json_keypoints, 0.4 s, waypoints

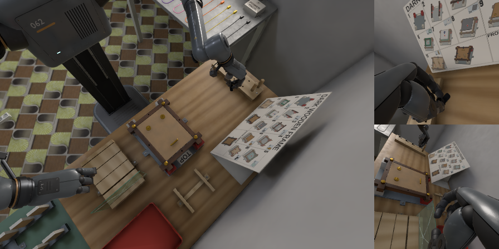R 541 -259 246, 1 1 -100, 49 87 1, 9, tips 17 28 108, 25 64 109, 6 44 75, -13 40 66. L 580 403 115, 0 2 -100, -80 -60 -1, 0, tips 17 -38 123, 25 -60 125, 6 -45 122, -14 -43 57. Base. Camera 751 -66 805, -22 26 -94, 68 73 4
{"right": {"points": [539.6, -260.3, 366.4, 533.9, -271.9, 246.3, 548.1, -246.7, 246.7], "thumb": [16.9, 28.4, 107.6], "index": [25.5, 63.8, 109.1], "middle": [5.6, 44.0, 74.8], "ring": [-13.1, 40.5, 66.3]}, "left": {"points": [579.7, 401.5, 234.7, 571.7, 397.3, 114.6, 587.7, 409.4, 114.8], "thumb": [16.7, -38.2, 122.9], "index": [24.7, -59.9, 124.8], "middle": [5.6, -45.1, 122.1], "ring": [-13.5, -42.6, 56.6]}, "base": [0.0, 0.0, 0.000]}

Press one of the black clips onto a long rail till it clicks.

{"right": {"points": [539.7, -260.3, 367.1, 534.2, -271.7, 246.9, 548.2, -246.8, 247.3], "thumb": [16.8, 28.5, 107.6], "index": [25.7, 63.8, 109.0], "middle": [5.6, 44.0, 74.9], "ring": [-13.4, 40.8, 66.1]}, "left": {"points": [566.7, 301.8, 234.5, 557.1, 300.6, 114.5, 576.3, 306.1, 114.6], "thumb": [19.6, -53.7, 117.2], "index": [23.6, -48.4, 120.4], "middle": [5.6, -41.9, 119.9], "ring": [-13.4, -42.3, 56.8]}, "base": [-0.1, 0.0, 0.000]}
